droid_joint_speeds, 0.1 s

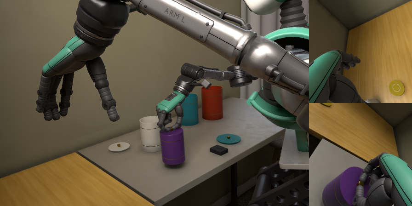R joints 70 38 -68 122 58 -67 21, 425 27 129, 4 3 -100, 55 84 5, 1, tips 18 34 106, 18 57 108, 6 45 63, -10 43 56, -22 42 51. L joints 98 111 -58 112 101 -83 4, 356 496 347, -1 -1 -100, -100 -1 1, 96, tips 15 12 123, 21 -106 124, 4 -106 125, -13 -107 122, -28 -104 102. Torso joints 222. Base. Camera 23 850 477, 47 -85 -26, -88 -46 -8

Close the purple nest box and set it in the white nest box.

[0.31, 0.02, 0.24, -0.19, 0.51, -0.18, -0.23, 1.00, 0.000, 0.000, 0.000, 0.000, 0.000, 0.000, 0.000, 0.000, 0.000, 0.000, 0.000, 0.000, 0.000, 0.000, 0.000, -0.01, 0.02, -0.05, 0.03, -0.01, 0.05, 0.00, 0.00, 0.000, 0.000, 0.000, 0.000, 0.000, 0.000, 0.000, 0.000, 0.000, 0.000, 0.000, 0.000, 0.000, 0.000, 0.000, 0.014, 0.000, 0.000, 0.00]
